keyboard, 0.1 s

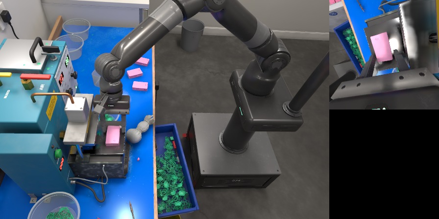R -120 694 465, 1 95 -31, -100 0 -3, 54. Camera 856, 6 78 63, 100 -8 0

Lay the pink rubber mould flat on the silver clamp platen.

> x6
